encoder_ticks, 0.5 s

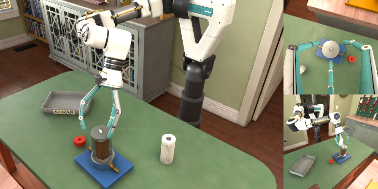R joints 76 25 -69 91 -122 83 -20, 642 35 176, 44 17 -88, -11 -97 -24, 93, tips 0 -53 200, 46 27 200, -46 26 199. Torso joints 504. Camera 1010 551 744, -61 -56 -56, -69 73 2
2912,2329,1264,3085,663,2998,1826,93,0,-53,200,46,27,200,-46,26,199,504

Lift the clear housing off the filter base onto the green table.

2885,2333,1248,3085,639,2968,1830,75,0,-43,200,38,22,200,-37,21,199,504
